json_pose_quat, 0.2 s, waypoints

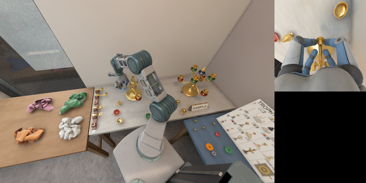R 587 -96 879, -4 -6 -100, 2 -100 6, 34, tips 0 -27 157, 26 0 157, 0 26 157, -26 0 157. Base. Head -33 51. Camera 4 122 1550, 53 -34 -77, -54 -84 0
{"arm": {"position": [0.587, -0.096, 0.879], "rotation": [0.030, 0.999, 0.012, -0.018], "gripper": 0.034, "thumb": [0.000, -0.027, 0.157], "index": [0.026, 0.000, 0.157], "middle": [0.000, 0.026, 0.157], "ring": [-0.026, 0.000, 0.157]}, "base": [0.000, 0.000, 0.000], "head": [-0.573, 0.885]}

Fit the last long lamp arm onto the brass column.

{"arm": {"gripper": 0.040, "thumb": [0.000, -0.029, 0.157], "index": [0.030, 0.000, 0.157], "middle": [0.000, 0.030, 0.157], "ring": [-0.030, 0.000, 0.157]}, "head": [-0.572, 0.885]}
